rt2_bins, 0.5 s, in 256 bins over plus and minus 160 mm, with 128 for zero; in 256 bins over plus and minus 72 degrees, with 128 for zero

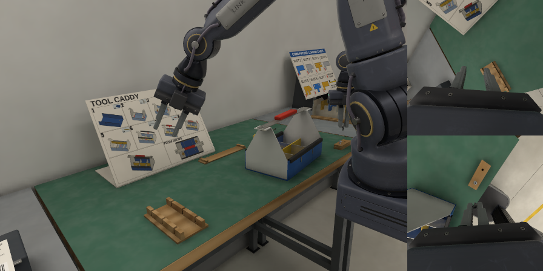R 323 -224 960, 1 -1 -100, -81 -58 0, 9. L 478 424 1068, 44 23 -87, -56 -68 -47, 38. Base. Camera -103 781 1253, 74 -60 -30, -65 -76 -6

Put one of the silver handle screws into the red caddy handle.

0 124 228 163 128 128 138 255 128 128 128 128 128 128 166 128 128 128
